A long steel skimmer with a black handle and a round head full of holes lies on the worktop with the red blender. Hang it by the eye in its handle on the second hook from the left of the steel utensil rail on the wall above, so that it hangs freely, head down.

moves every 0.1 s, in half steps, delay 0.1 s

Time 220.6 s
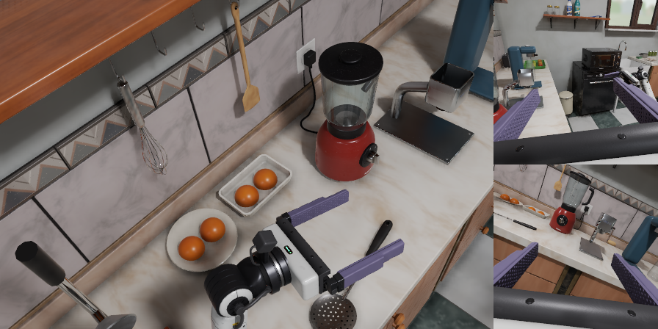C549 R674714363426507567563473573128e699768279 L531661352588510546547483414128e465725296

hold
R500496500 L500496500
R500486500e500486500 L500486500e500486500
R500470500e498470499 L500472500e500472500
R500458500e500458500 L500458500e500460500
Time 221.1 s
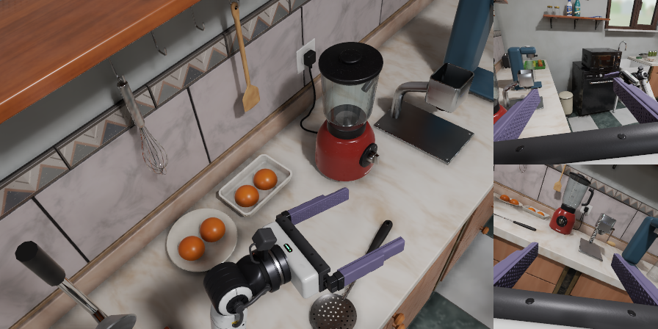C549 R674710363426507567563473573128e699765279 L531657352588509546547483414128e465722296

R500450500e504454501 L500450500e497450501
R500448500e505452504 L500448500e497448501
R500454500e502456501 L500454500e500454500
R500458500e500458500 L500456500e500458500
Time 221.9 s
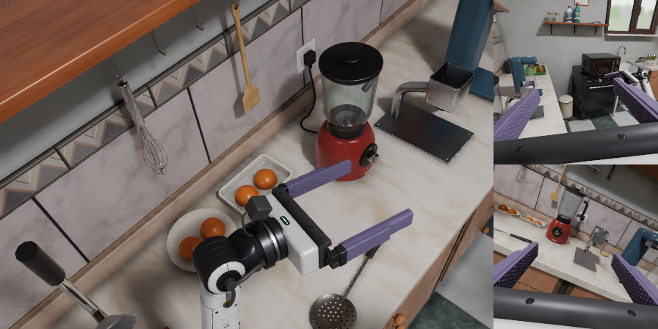C549 R674691363426507567563473573128e700746280 L531638352588510546547483414128e465702296

R500460500e498460499 L500458500e500458500
R500462500e499460497 L500462500e500462500
R500470500e493464495 L500470500e503470499
R500484500e493478495 L500484500e503484499
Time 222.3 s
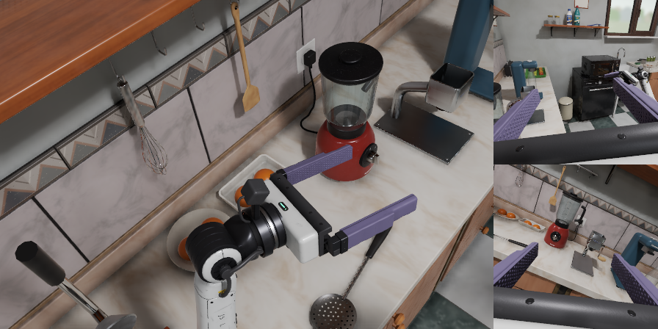C549 R674683363426507567563473573128e699737279 L531630352588510546547483414128e465694296

hold
hold
hold
hold
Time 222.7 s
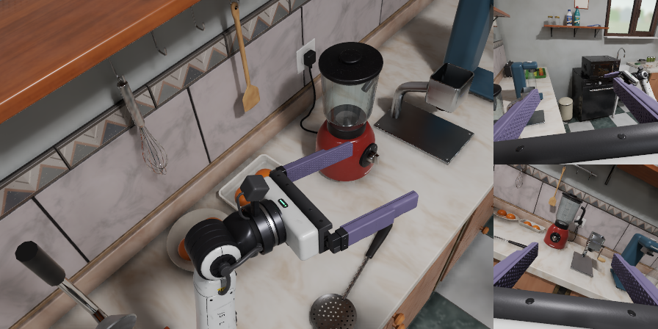C549 R674682363426507567563473573128e699736279 L531629352588510546547483414128e465694296

hold
L528516511491496512460
L558536523482490523460
L570552529478486528460
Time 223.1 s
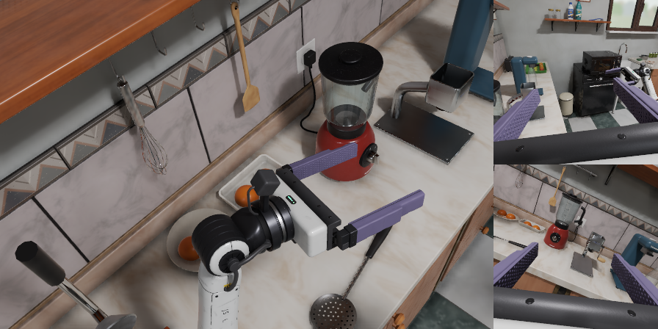C549 R674682363426507567563473573128e699736279 L537633354585520548551482416128e464688296

L568568535476486529500
L559580540476488529460
L552588542478488528460
L542594540481488527473
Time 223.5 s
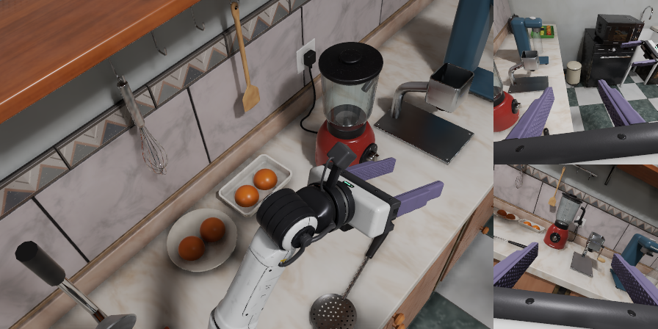C549 R674682363426507567563473573128e699736279 L549647361575544550562480424067e465681301

L532600538481488527500
L522602537484490526500
L515604534485490527500
L505606530486490525500
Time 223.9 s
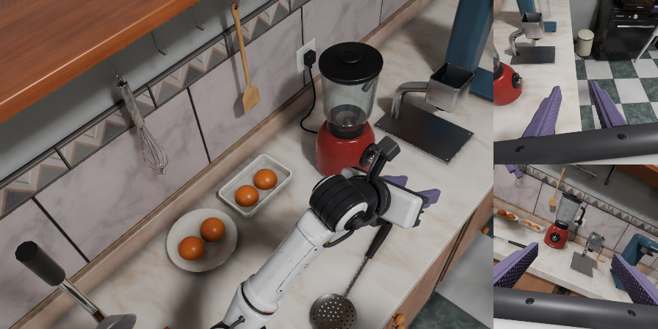C549 R674682363426507567563473573128e699736279 L555669370560564548572484432050e471681309

L499608525487492523500
L491608522488494521500
L488606521490494520500
L481606516493496519500
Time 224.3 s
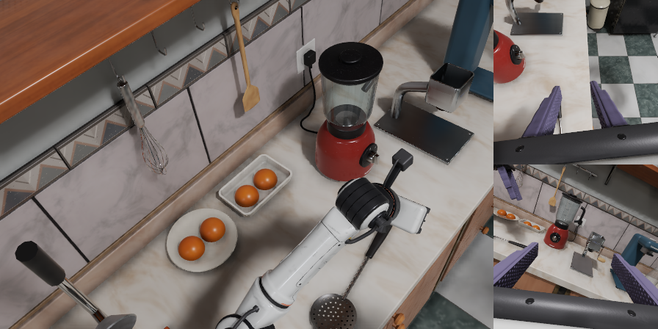C549 R674682363426507567563473573128e699736279 L554696376543579544578491438050e474686312

L476606512492498516500
L470604510492498514500
L469604507494498515500
L467602502495500513500
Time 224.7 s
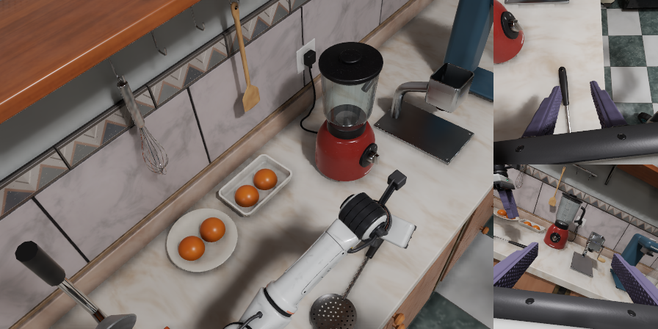C549 R674682363426507567563473573128e699736279 L549716378535585540580496440050e473691310

L464598499494500510500
L466586500495500507500
L470570499496500505500
L484540498
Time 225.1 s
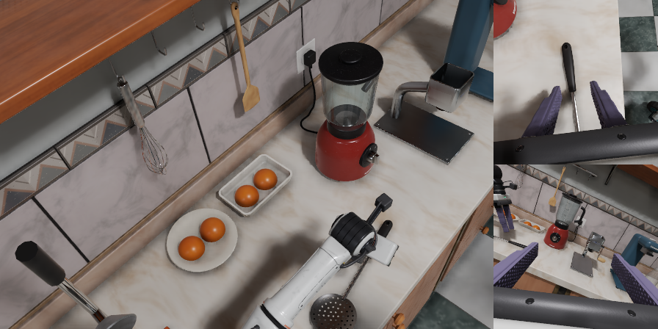C549 R674682363426507567563473573128e699736279 L541738378528589536579500439050e470696303

L494514498499500502500
hold
hold
hold
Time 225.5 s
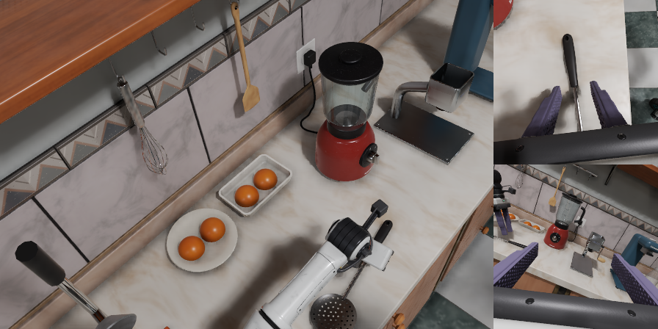C549 R674682363426507567563473573128e699736279 L540740378528589536579500439050e470697302

hold
L499522504509498493490
L496544505516498487500
R498498499 L496548500515498489500
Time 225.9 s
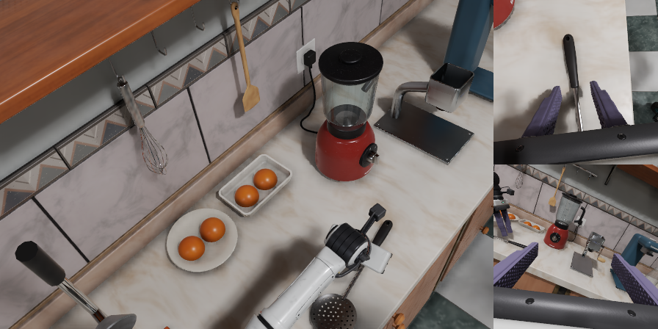C549 R674682363426507567563473573128e699736279 L540745379531585541580500440047e467698297

L497538501512498492500
L500528500
L498520499
L500512500
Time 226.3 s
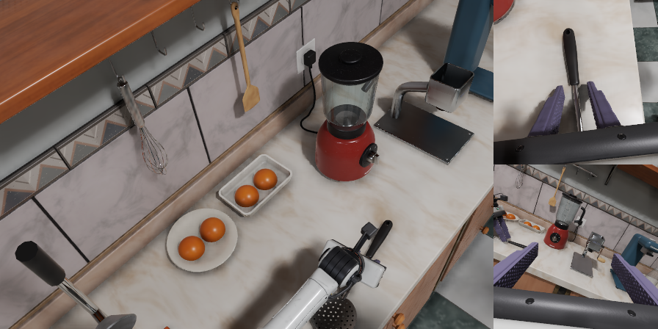C549 R674682363426507567563473573128e699736279 L540751379534582546580500441040e466699292

hold
L500500500
hold
L500500500500500500460
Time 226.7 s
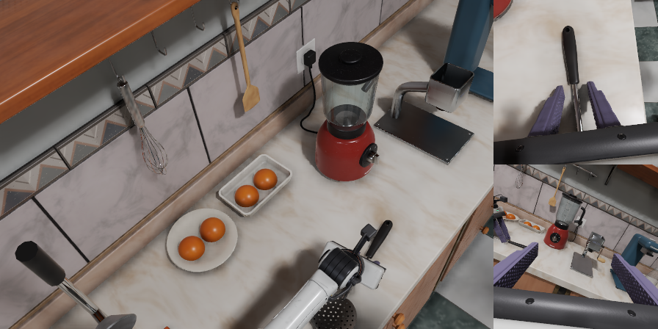C549 R674682363426507567563473573128e699736279 L540752379534582546580500441040e466699292

L500500500
hold
hold
hold
hold
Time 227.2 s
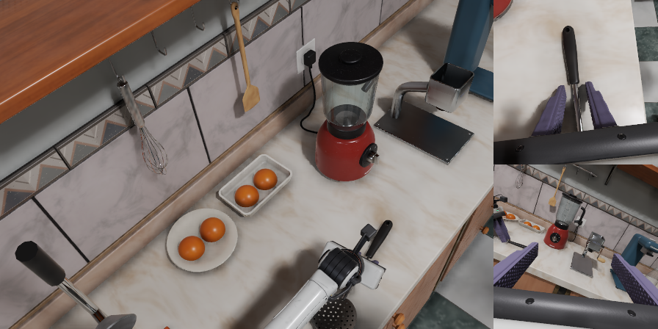C549 R674682363426507567563473573128e699736279 L540752379534582546580500441013e466699292

hold
hold
L500494500
L495470502
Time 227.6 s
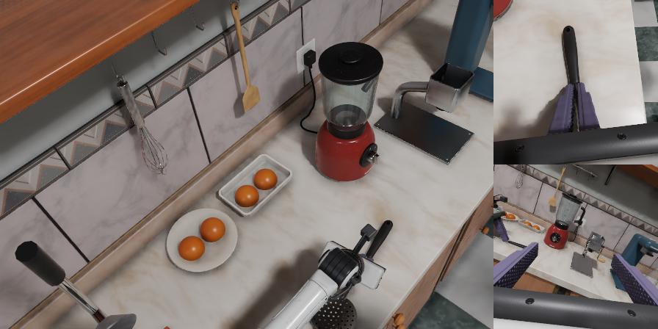C549 R674682363426507567563473573128e699736279 L540752379534582546580500441008e466699292

L488442504503500497500
L467430508508500495500
L443428514514500491500
L428428519518500488500
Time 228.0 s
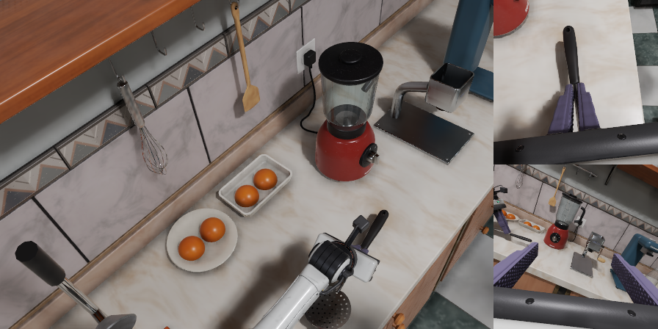C549 R674682363426507567563473573128e699736279 L532738381537578551580500441008e462692287

L423430521519498484500
L424430529522496483500
L428428536525494480500
L435428550527494476500
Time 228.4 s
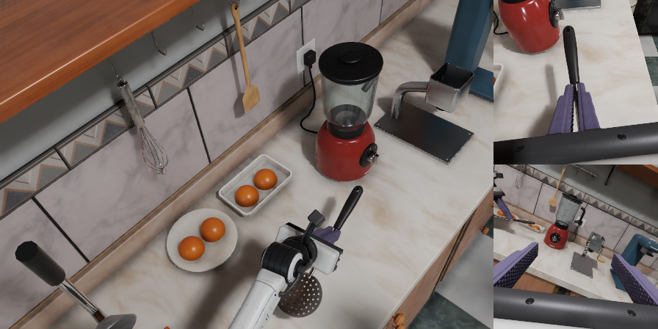C549 R674682363426507567563473573128e699736279 L516722387546563563582499442008e457680275

L443430564530492473500
L456438580532486472500
L469444591537482471500
L482450590538478474500
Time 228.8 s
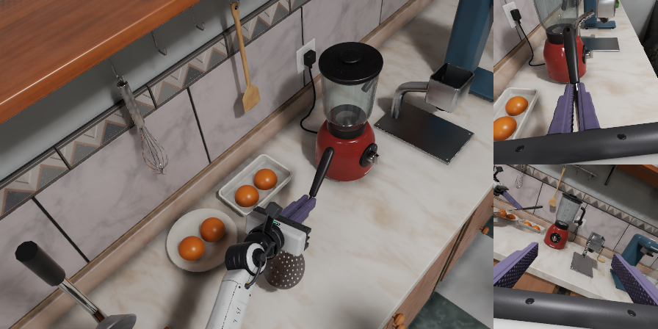C549 R674682363426507567563473573128e699736279 L506708403550535579586494449008e458683276

L490458580537474478500
L498468555528474483500
L504478534521478489500
L508478523518482492500
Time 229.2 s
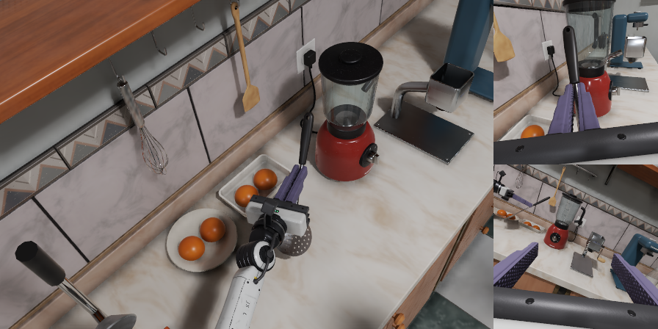C549 R674682363426507567563473573128e699736279 L505701417537510593593492464008e460689282

L505472521516480491500
L492458527514474491500
L482448530512470492500
L479434531509468493500
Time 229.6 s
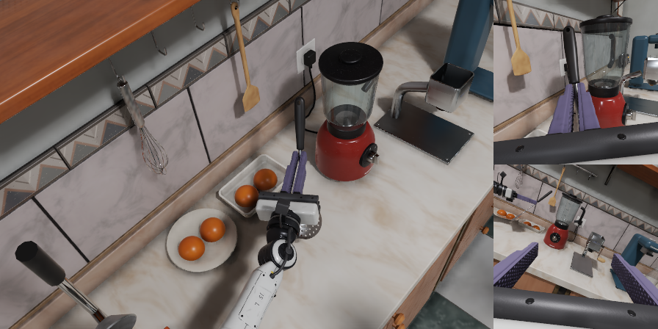C549 R674682363426507567563473573128e699736279 L503692422519497598597489481008e460683288

L475418527505464493500
L473406520498460495500
L473402509491460496500
L475404499488462498500
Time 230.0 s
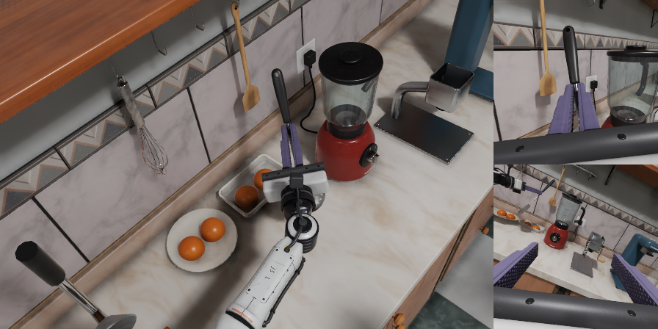C549 R674682363426507567563473573128e699736279 L498673427490498599598485509008e463677297

L474402490486464499500
L474404479483464500500
L473406470481466499500
L473406466481466499500
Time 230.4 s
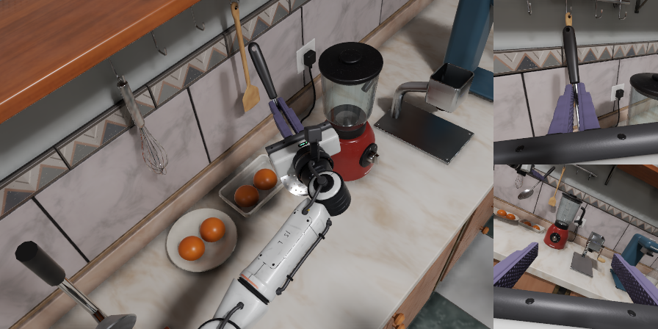C549 R674682363426507567563473573128e699736279 L493654423467509594593487534008e467670304

L471408459479466498500
L468412455478468500500e539432532
L459418456479468498500e538426519
L453428460482470497500e537432515
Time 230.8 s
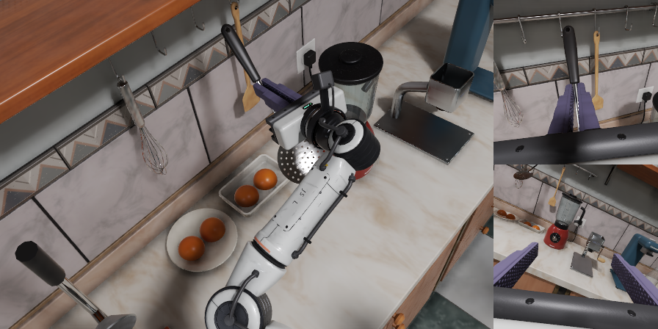C549 R674682363426507567563473573128e699736279 L484633413444525579580495559008e477653313

L455440465484474498500
L469458475487482499500
L485482488
hold
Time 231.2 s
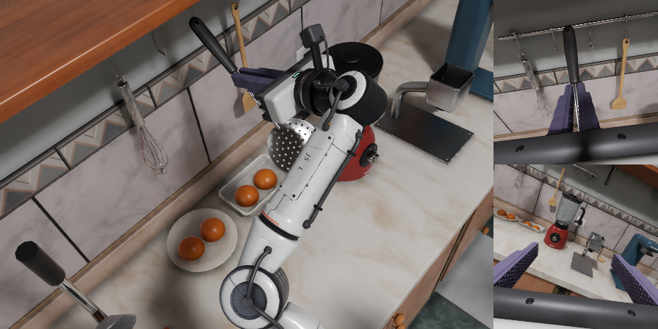C549 R674682363426507567563473573128e699736279 L478623408434533568572500570008e482644315

hold
hold
hold
L482496502494498493500
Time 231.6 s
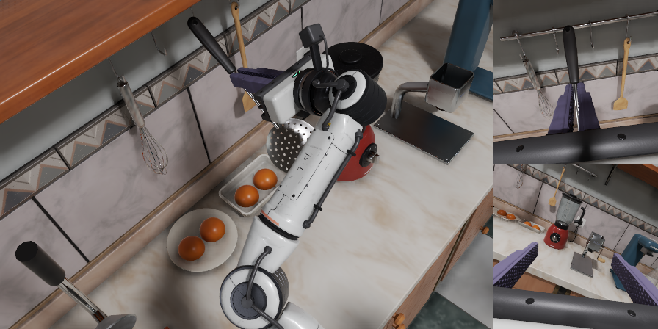C549 R674682363426507567563473573128e699736279 L478624408434533568572500570008e482645315

L461492502486498486500
L452490501483498483500
L453490499483498483500
L460490499484500485500
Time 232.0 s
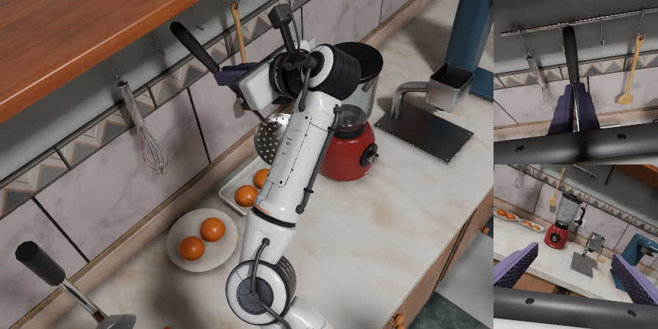C549 R674682363426507567563473573128e699736279 L468622408438549562571500571008e487640316

L466494500488500487500
L479506498494498493500
L492518499
L497522501
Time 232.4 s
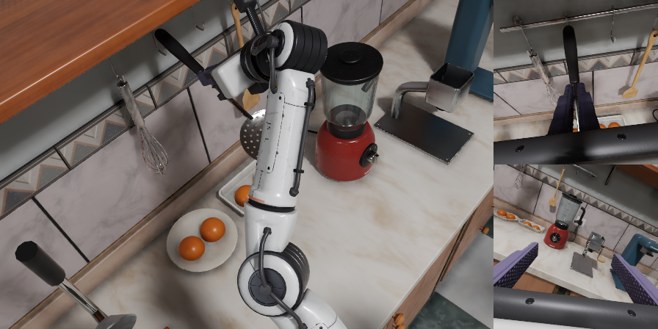C549 R674682363426507567563473573128e699736279 L463623408441556558570500571008e489638317

L500518500
L502510501
hold
hold
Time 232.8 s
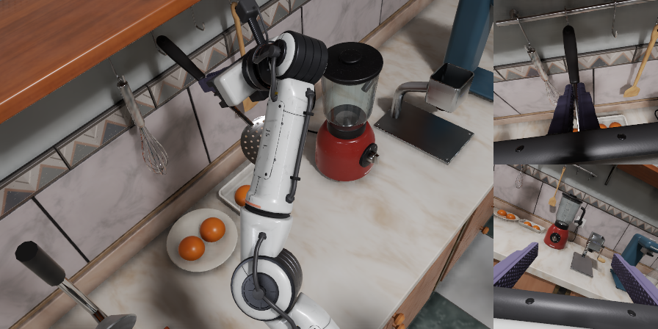C549 R674682363426507567563473573128e699736279 L463626408441556558570500571008e487640316

hold
L501502498
L501506498
L500510500
L500512500
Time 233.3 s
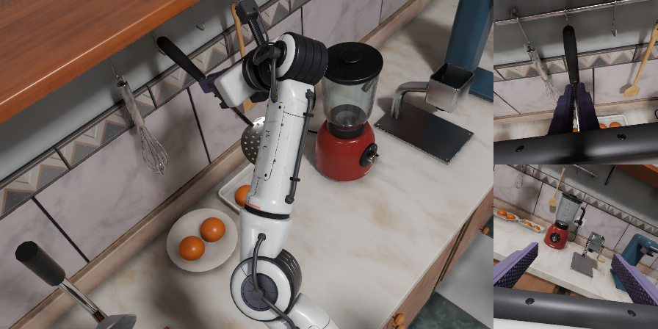C549 R674682363426507567563473573128e699736279 L463627408441556558570500571008e486641316

L500512500
L500514500
L497516501
L497514501
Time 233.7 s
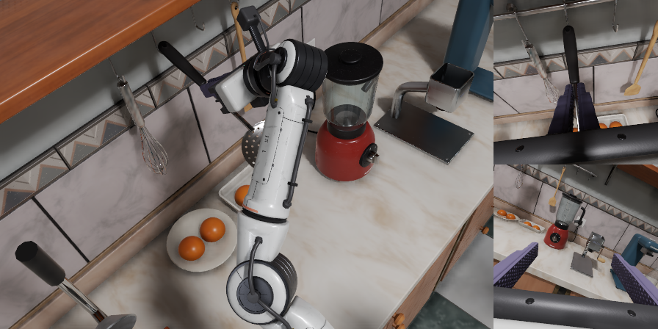C549 R674682363426507567563473573128e699736279 L463630408441555558570500571008e484643316

L500508500
hold
hold
hold
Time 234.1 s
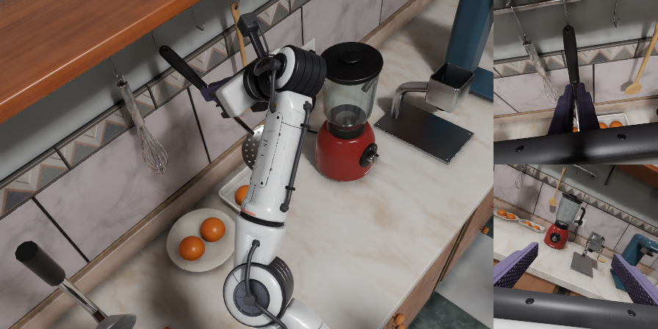C549 R674682363426507567563473573128e699736279 L463632408441556558570500571008e484643316

L499504502
L497510501502500501500
L494516504506500507500
L492522505511500511500
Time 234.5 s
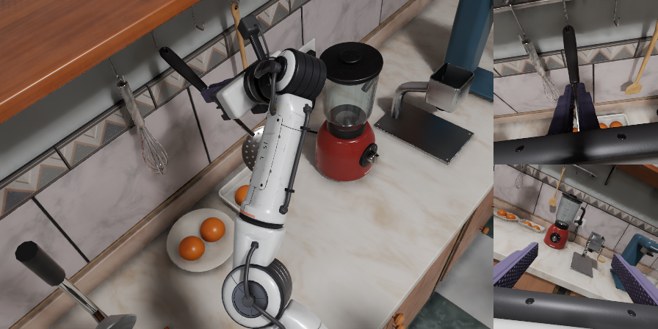C549 R674682363426507567563473573128e699736279 L462634409440553559570500571008e482646315

L490526509515500517500
L487530512520500521500
L485534516524500522500
L482536519525502525500
